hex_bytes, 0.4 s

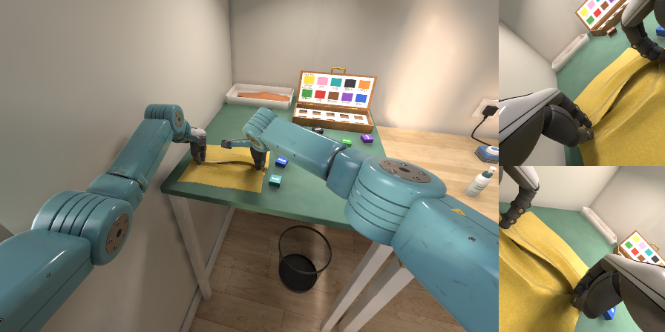R 30 447 539, 1 100 2, 14 -2 99, 0, tips 16 35 122, 19 49 122, 4 48 123. L -157 446 566, 0 100 0, -21 0 -98, 7, tips 15 -34 125, 22 -50 125, 4 -64 125. Base. Head 0 40. Camera 461, 0 64 76, 100 0 0

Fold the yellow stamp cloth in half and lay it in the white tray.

800800800800800800FFF8118587E47FF7AB7EC8097BA804800800800800800800FFF82B70476C7DE8A87988038617D7800800800800800
